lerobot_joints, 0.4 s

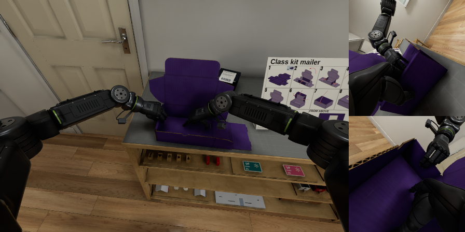R joints 76 28 -92 77 100 -46 -47, 570 -38 10, 14 -3 -99, 9 100 -2, 60, tips 12 -10 102, 12 91 103, 5 36 62, -8 33 56, -18 32 50. L joints 69 45 -81 83 122 -45 -82, 562 116 44, 27 -26 -93, 6 97 -25, 4, tips 13 -31 104, 19 -48 105, 5 -48 105, -9 -39 51, -19 -35 43. Torso joints 677. Base. Head 6 46. Camera 126 9 529, 69 7 -72, 11 -99 0
{"right_j1.pos": 76.2, "right_j2.pos": 28.2, "right_j3.pos": -92.3, "right_j4.pos": 76.9, "right_j5.pos": 99.5, "right_j6.pos": -46.0, "right_j7.pos": -47.0, "right_grip.pos": 75, "right_thumb_x.pos": 11.8, "right_thumb_y.pos": -9.5, "right_thumb_z.pos": 102.1, "right_index_x.pos": 11.8, "right_index_y.pos": 90.8, "right_index_z.pos": 102.9, "right_middle_x.pos": 4.9, "right_middle_y.pos": 36.3, "right_middle_z.pos": 62.4, "right_ring_x.pos": -8.4, "right_ring_y.pos": 33.4, "right_ring_z.pos": 55.7, "right_little_x.pos": -18.2, "right_little_y.pos": 32.3, "right_little_z.pos": 49.7, "left_j1.pos": 68.6, "left_j2.pos": 45.4, "left_j3.pos": -81.4, "left_j4.pos": 83.4, "left_j5.pos": 121.7, "left_j6.pos": -45.1, "left_j7.pos": -81.8, "left_grip.pos": 5, "left_thumb_x.pos": 12.7, "left_thumb_y.pos": -31.1, "left_thumb_z.pos": 104.1, "left_index_x.pos": 18.9, "left_index_y.pos": -47.8, "left_index_z.pos": 104.7, "left_middle_x.pos": 4.9, "left_middle_y.pos": -48.4, "left_middle_z.pos": 105.1, "left_ring_x.pos": -9.1, "left_ring_y.pos": -39.4, "left_ring_z.pos": 50.8, "left_little_x.pos": -18.8, "left_little_y.pos": -35.4, "left_little_z.pos": 42.7, "t1.pos": 677.4, "forward.pos": 0.0, "left.pos": 0.0, "turn_left.pos": 0.0, "pan.pos": 6.0, "tilt.pos": 46.0}

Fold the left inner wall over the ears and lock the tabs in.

{"right_j1.pos": 74.5, "right_j2.pos": 28.0, "right_j3.pos": -91.7, "right_j4.pos": 75.4, "right_j5.pos": 100.8, "right_j6.pos": -45.5, "right_j7.pos": -49.4, "right_grip.pos": 56, "right_thumb_x.pos": 15.8, "right_thumb_y.pos": -6.3, "right_thumb_z.pos": 102.7, "right_index_x.pos": 14.6, "right_index_y.pos": 90.6, "right_index_z.pos": 102.7, "right_middle_x.pos": 4.9, "right_middle_y.pos": 36.3, "right_middle_z.pos": 62.3, "right_ring_x.pos": -8.4, "right_ring_y.pos": 33.4, "right_ring_z.pos": 55.8, "right_little_x.pos": -18.1, "right_little_y.pos": 32.3, "right_little_z.pos": 49.6, "left_j1.pos": 67.5, "left_j2.pos": 44.4, "left_j3.pos": -81.5, "left_j4.pos": 81.6, "left_j5.pos": 122.2, "left_j6.pos": -45.5, "left_j7.pos": -82.9, "left_grip.pos": 0, "left_thumb_x.pos": 14.6, "left_thumb_y.pos": -51.9, "left_thumb_z.pos": 95.3, "left_index_x.pos": 18.3, "left_index_y.pos": -39.6, "left_index_z.pos": 101.0, "left_middle_x.pos": 4.1, "left_middle_y.pos": -38.6, "left_middle_z.pos": 100.0, "left_ring_x.pos": -9.1, "left_ring_y.pos": -37.9, "left_ring_z.pos": 49.5, "left_little_x.pos": -18.6, "left_little_y.pos": -35.5, "left_little_z.pos": 42.7, "t1.pos": 675.2, "forward.pos": -0.2, "left.pos": 0.0, "turn_left.pos": 0.0, "pan.pos": 6.0, "tilt.pos": 46.0}
